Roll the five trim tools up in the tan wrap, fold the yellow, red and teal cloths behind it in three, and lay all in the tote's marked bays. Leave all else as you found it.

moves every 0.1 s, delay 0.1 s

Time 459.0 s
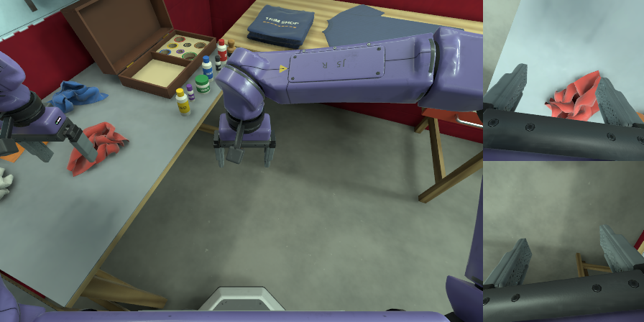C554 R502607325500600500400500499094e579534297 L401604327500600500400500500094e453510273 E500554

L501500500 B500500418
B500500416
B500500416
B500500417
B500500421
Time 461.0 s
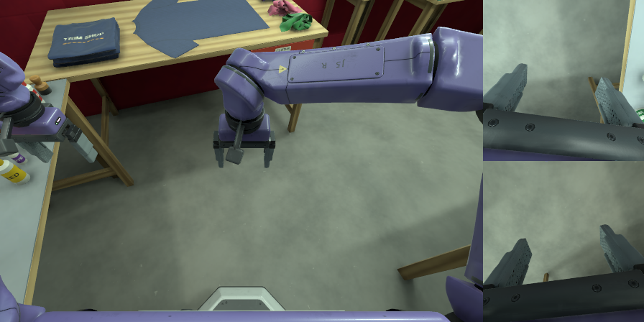C554 R501607325500600500400500499094e579534297 L401605326500600500400500500094e452510273 E500554

B444500500
B438500500
B434500500
B431500500
B428500500
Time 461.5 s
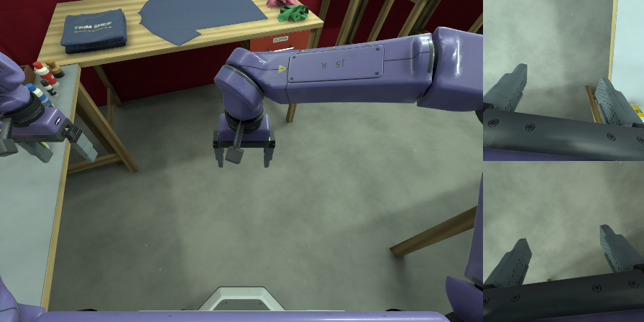C554 R501607325500600500400500499094e579534297 L401604326500600500400500500094e452510273 E500554

B426500500
B427500500
B428500500
B431500500
B434500500
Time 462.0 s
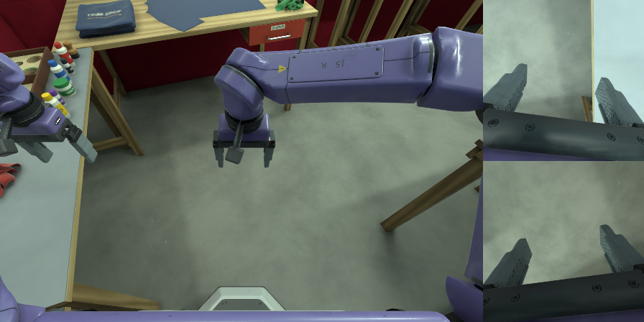C554 R501607325500600500400500499094e579534298 L401604327500600500400500500094e452510273 E500554

B439500500
B445500500
B452500500
B459500500
B467500500
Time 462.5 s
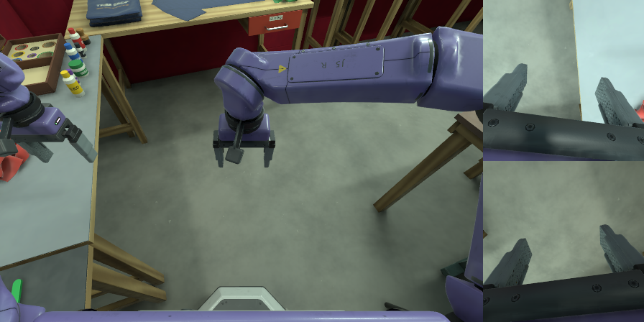C554 R501607326500600500400500499094e579534298 L401604327500600500400500500094e452510274 E500554

B476500500
B486500500
hold
B499500503
B500500509
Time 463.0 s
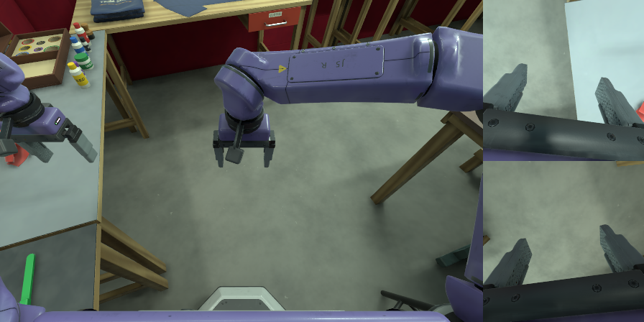C554 R501606326500600500400500499094e579534298 L401604327500600500400500500094e452510274 E500554

B500500516
B500500522
B500500528
L499500500 B500500534
B500500540
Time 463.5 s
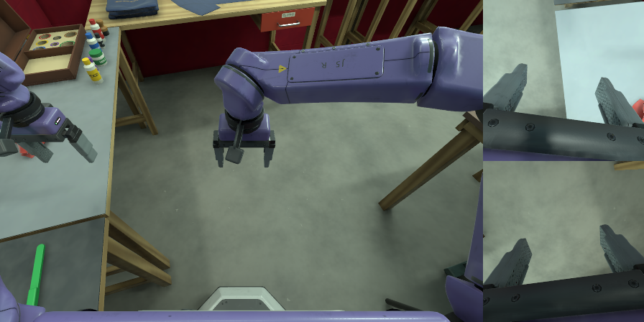C554 R501607325500600500400500499094e579534298 L401604327500600500400500500094e452510273 E500554

R499500500 L499500499 B500500545
B500500550
B500500555
B500500560
B500500564
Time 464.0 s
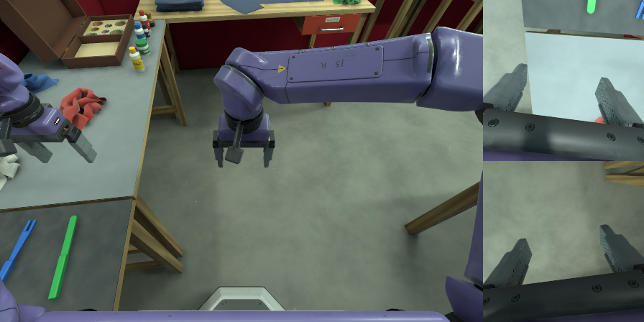C554 R501607325500600500400500499094e578534297 L401604326500600500400500500094e452510273 E500554

B500500568
B500500572
L499500499 B500500576
B500500579
B500500582
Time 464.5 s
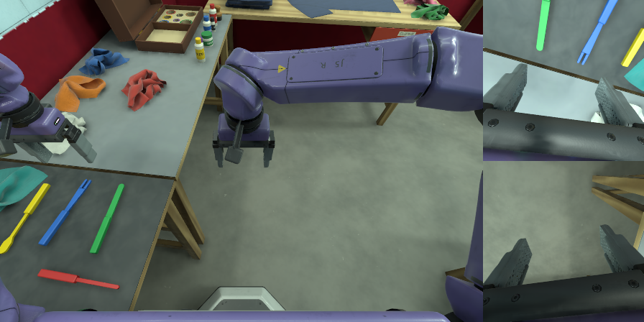C554 R501607325500600500400500499094e578534297 L401604326500600500400500500094e452510273 E500554

B500500585
R499499499 B500500587
B500500588
B500500589
R500500500 B500500590
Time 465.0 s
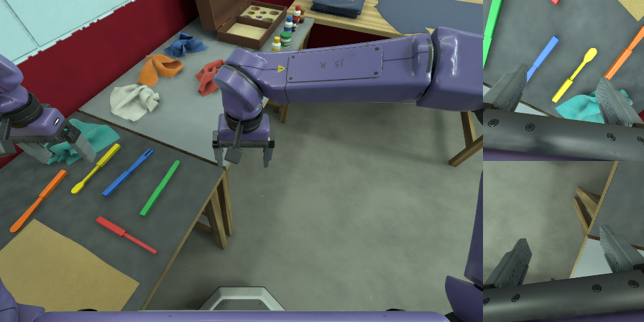C554 R501607325500600500400500499094e576534300 L400604326500600500400500500094e450510271 E500554

L500499499 B500500590
B500500590
B500500589
B500500588
B500500587
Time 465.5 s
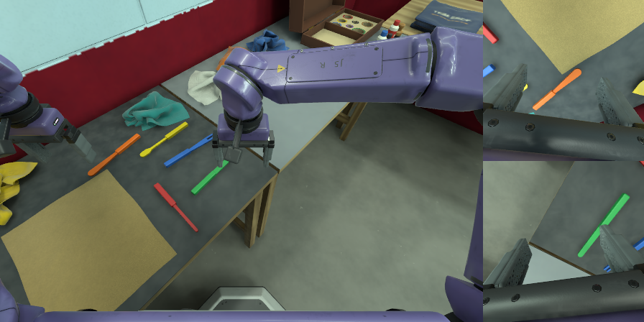C554 R501607325500600500400500499094e578534297 L400604326500600500400500500094e452510273 E500554

B500500585
B500500583
B500500580
B500500577
L501500500 B500500573
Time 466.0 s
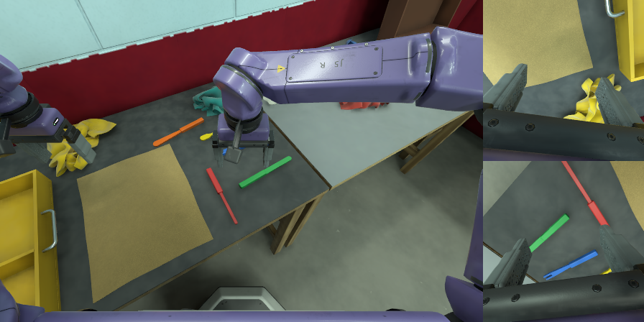C554 R501607325500600500400500499094e578534297 L400604326500600500400500500094e452510273 E500554

B500500569
B500500565
B500500561
B500500556
B500500551
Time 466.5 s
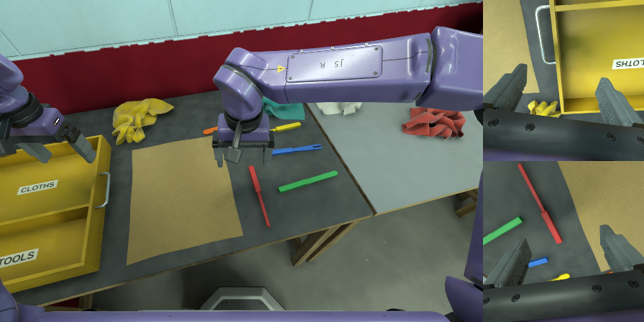C554 R501607325500600500400500499094e578534297 L401604326500600500400500500094e452510273 E500554

B500500546
R501500500 B500500540
L501500501 B500500534
B500500528
B500500523
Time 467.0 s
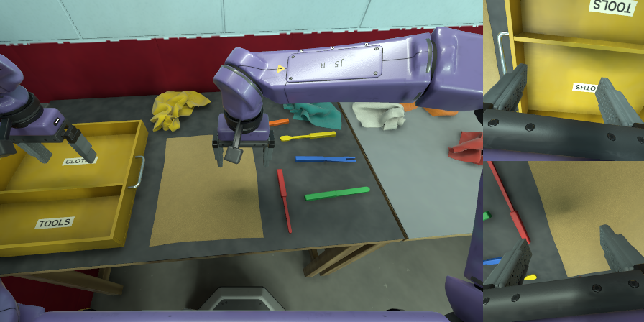C554 R501607325500600500400500499094e578534297 L401604326500600500400500500094e452510273 E500554

R501500500 B500500517
R502500500 L501499501 B500500511
hold
hold
L501500500
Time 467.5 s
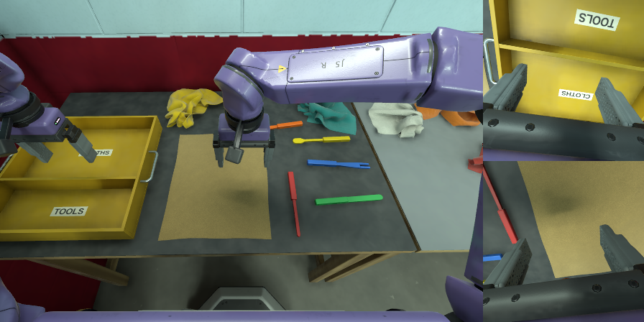C554 R502607325500600500400500499094e579534297 L401604326500600500400500500094e452510273 E500554

hold
hold
hold
hold
R507503499500500500491
R516506499500500500482
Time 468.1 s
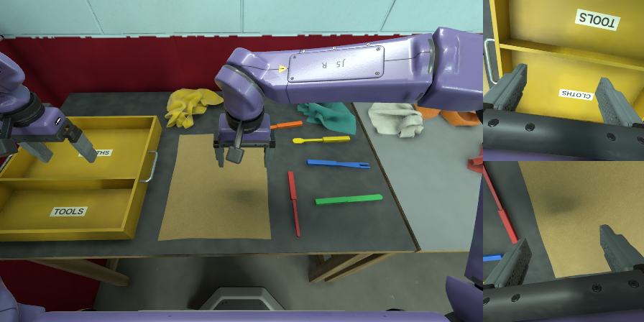C554 R502607325500600500400500499094e579534297 L401604326500600500400500500094e452510273 E500554

R531512498
R544517497500501500492
R556522496
R562525496500501500491
R563525495
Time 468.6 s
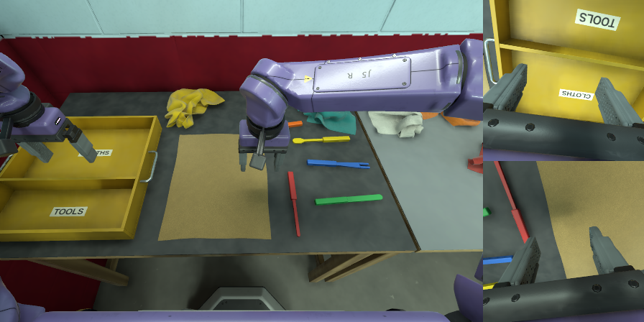C554 R513611325500600500400500500068e589536295 L401604326500600500400500500094e452510273 E500554

R559524495500501500491
R549519496
R537514497
R522508498
hold
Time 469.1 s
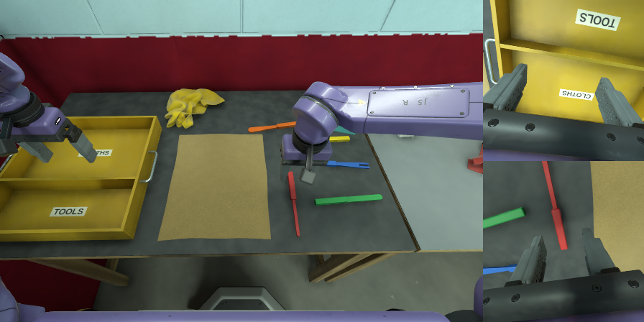C554 R535620324499600500400499501050e606541286 L401604327500600500400500500094e452510273 E500554

hold
R501501500
hold
hold
R499511499500500500493
R497523498
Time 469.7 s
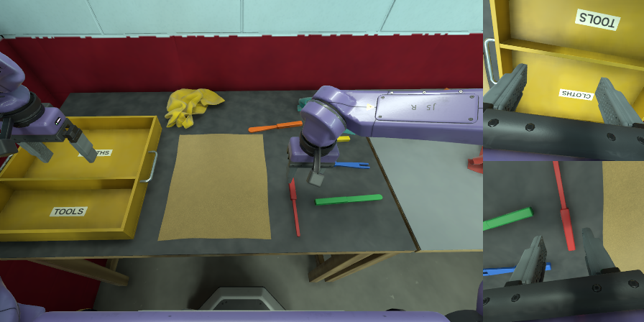C554 R538621323500600500400500501050e608542285 L401604326500600500400500500094e452510273 E500554

R496536497
R495543498500500500493
R496540498
R498533499
R499523499
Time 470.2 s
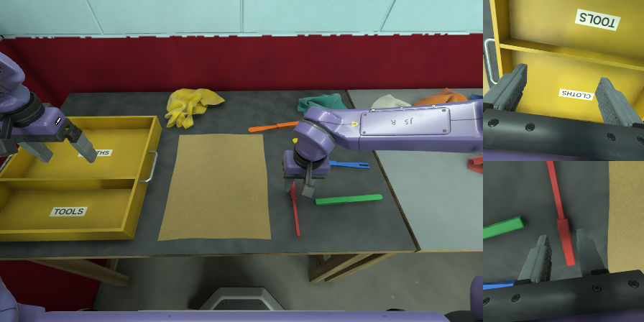C554 R536633323500600500400500501036e606546289 L401604326500600500400500500094e452510273 E500554

R500516499
hold
hold
hold
R500500500500500500493
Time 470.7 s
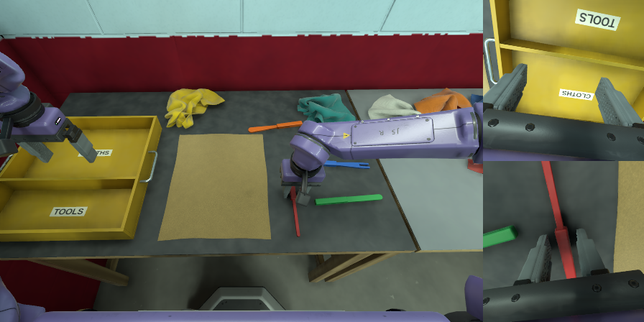C554 R536640322500600500400500501036e605549291 L401604326500600500400500500094e452510273 E500554

R500500500
R500500500500500500493
hold
R500500500500500500493
hold
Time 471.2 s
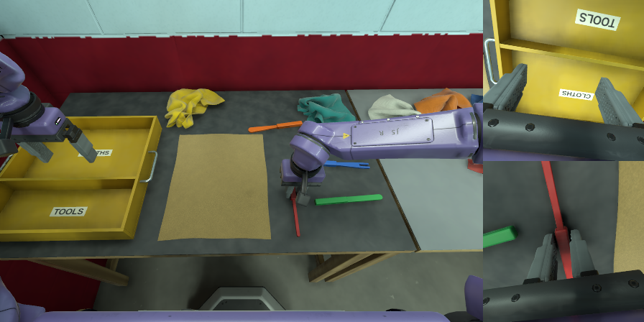C554 R536640322500600500400500501022e605549291 L401604326500600500400500500094e452510273 E500554

R500500500500500500494
hold
hold
hold
R498491500500504500500
R496483499500508500500
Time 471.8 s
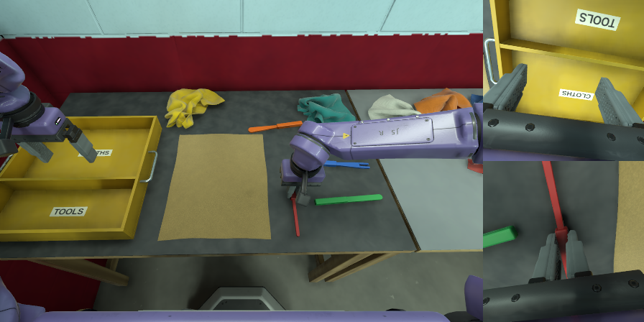C554 R536640322500600500400500501014e605549291 L401604326500600500400500500094e452510273 E500554

R492475499500513500500
R490473498500517500500
R487479498500518500500
R486488498500519500500
R484495498500519500500
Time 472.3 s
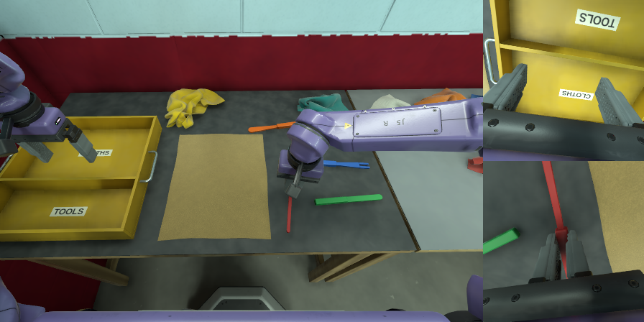C554 R533632322500600500402500520014e605546290 L401604327500600500400500500094e452510273 E500554

R483499498500520500500
R480500498500521500500
R479500497500522501500
R477500496500524501500
R475500496500524501500
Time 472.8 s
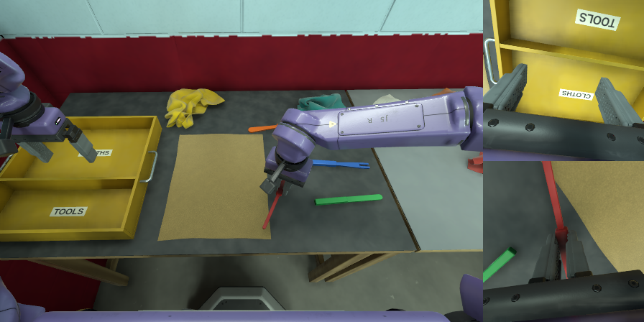C554 R526631321500600500411500546014e600545294 L401604326500600500400500500094e452510273 E500554

R474500497500525500500
R473500497500525500500
R472500496500526500500
R472500496500526500500
R472500496500526501500
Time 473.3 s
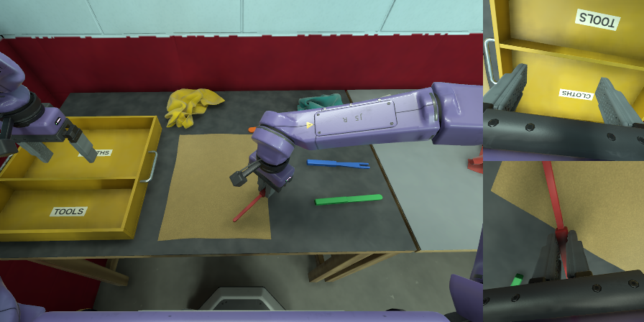C554 R515631320500600500432500573014e592546298 L401604326500600500400500500094e452510273 E500554

R472501496500526501500
R472501496500525501500
R473501496500524500500
R474501496500523500500
R475500496500522500500
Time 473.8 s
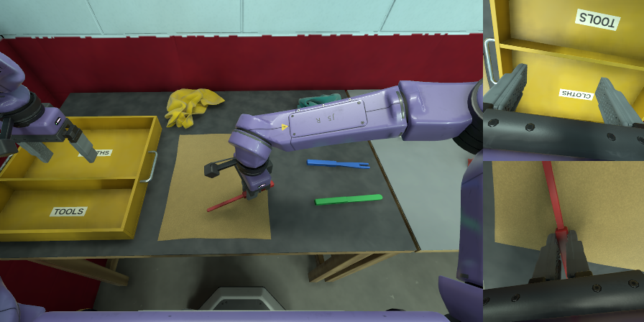C554 R505632318500600500460500592014e583547302 L401604326500600500400500500094e452510273 E500554

R476500497500520500500
R478500497500519500500
R479501497500517500500
R481501498500515501500
R484501498500512501500
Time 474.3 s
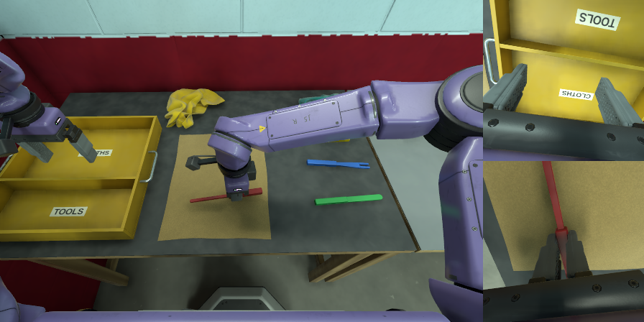C554 R496632317500600500486500599014e575549305 L401604326500600500400500500094e452510273 E500554

R487501498500510501500
R490501499500508500500
R492502499
R495504499
R497508500
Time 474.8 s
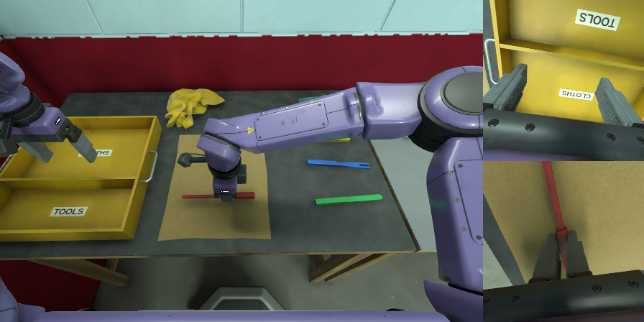C554 R491632316500600500498500600014e570550306 L401604326500600500400500500094e452510273 E500554

R498513500501501500500
R499516500
R499516500
R499514500500500500509
R500509500
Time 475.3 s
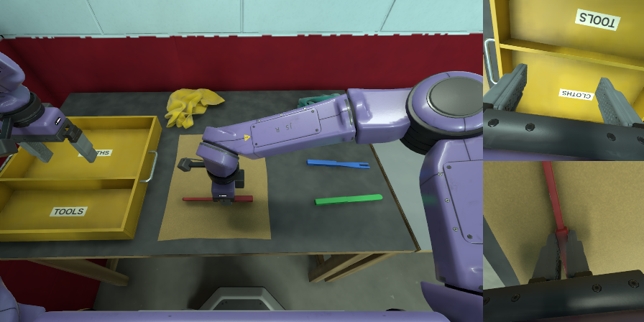C554 R490637316500600500499500600014e568552307 L401604326500600500400500500094e452510273 E500554

R500505500500500500512
hold
hold
hold
hold
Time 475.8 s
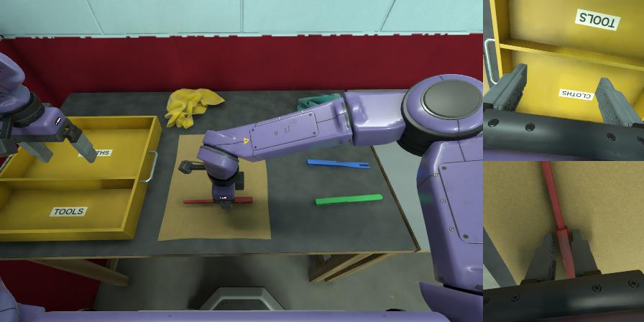C554 R490639316500600500499500600026e568553307 L401604326500600500400500500094e452510273 E500554

hold
hold
R501492500
R502484501
R503477502
R505476502
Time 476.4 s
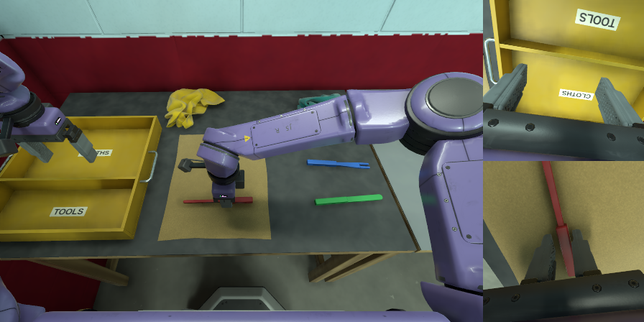C554 R490637316500600500499500600026e568553307 L401604326500600500400500500094e452510273 E500554

R508481504
R512487508500500500503
R519493512
R525496517
R533497522
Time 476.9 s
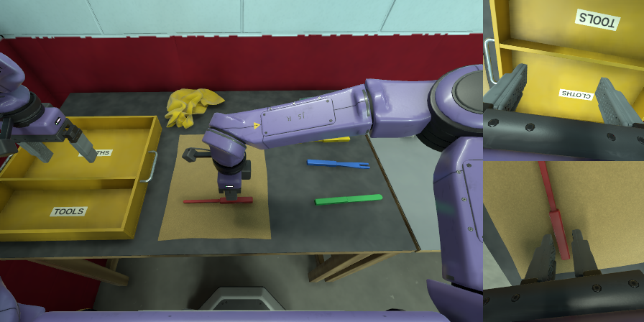C554 R495631319500600500499500600026e573549306 L401604326500600500400500500094e452510273 E500554

R539497526500499500500
R546498530
R550498533
R555499536
R558498539
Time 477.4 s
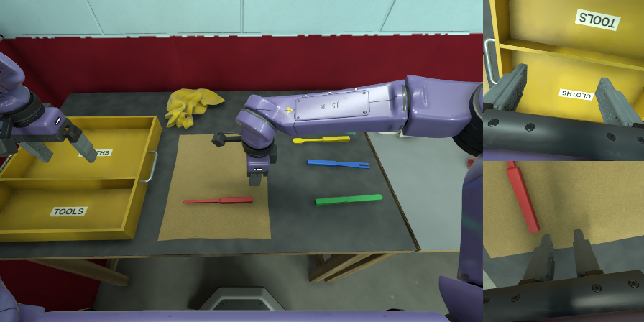C554 R511630330500600500498500600029e584548302 L401604326500600500400500500094e452510273 E500554

R561498541500499499503
R562498542
R563499541
R563499541500499500500
R562499541
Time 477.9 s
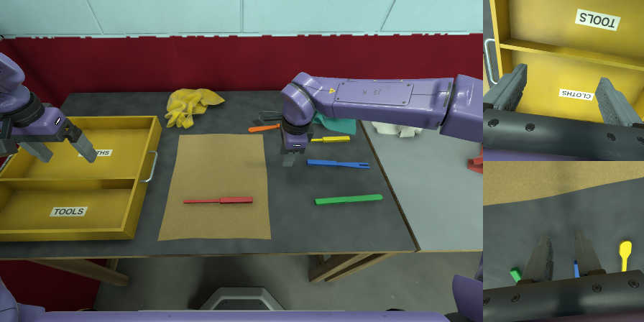C554 R534629346500600500497500600032e597549297 L401604326500600500400500500094e452510273 E500554

R561499540
R558499539
R555499536500499499503
R550499533
R545499530
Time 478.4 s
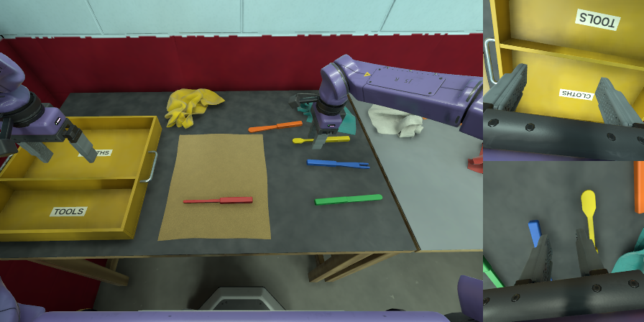C554 R557629362500600500496500600035e602552294 L401604326500600500400500500094e452510273 E500554

R539500526
R533500522
R524500516
R517500511
hold
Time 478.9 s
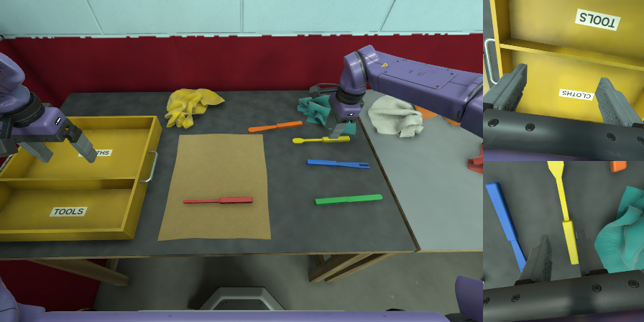C554 R570629371500600499495501600035e602554295 L401604326500600500400500500094e452510273 E500554

R505499503
hold
hold
hold
R499505500
R499512501
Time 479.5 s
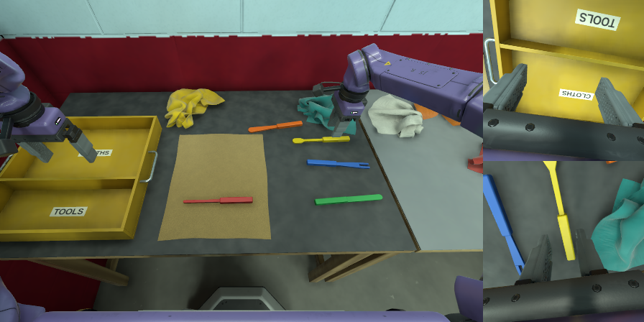C554 R572629372500600500495500600035e602554296 L401604326500600500400500500094e452510273 E500554

R499521501
R499527502
R499528501
R499524501
R499515500
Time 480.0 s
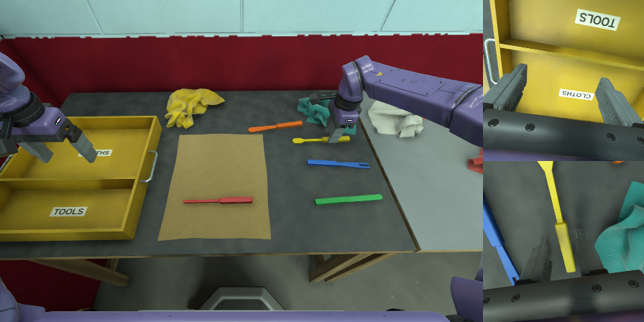C554 R572637372500600500495500600035e601558297 L401604326500600500400500500094e452510273 E500554

R499508500
hold
R500501500500500500493
R500500500
hold
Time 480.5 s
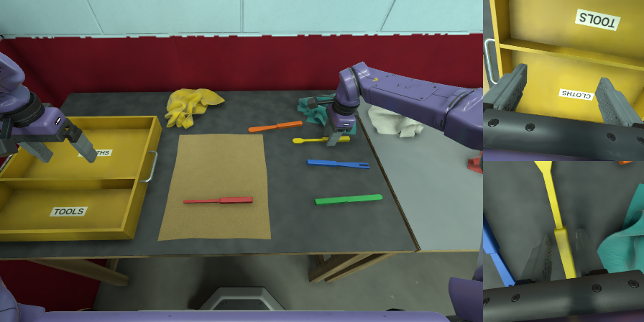C554 R572640372500600500495500600027e601560298 L401604326500600500400500500094e452510273 E500554

R500499500500500500493
hold
R500499500500500500493
R500500500
R500500500500500500493
